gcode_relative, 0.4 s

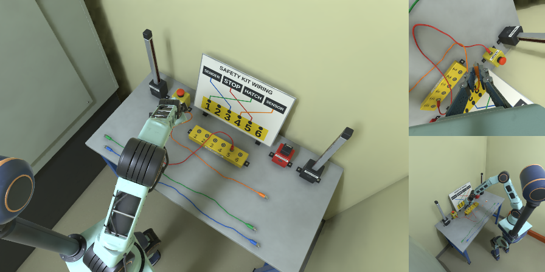R 502 382 1016, 30 36 -89, 11 91 40, 13. Base. Camera 197 -212 2088, 28 37 -89, 81 -58 1

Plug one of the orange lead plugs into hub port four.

G91 G1 X39.9 Y-62.6 Z8.9 A-7.6 B-12.0 C9.5 S0.0
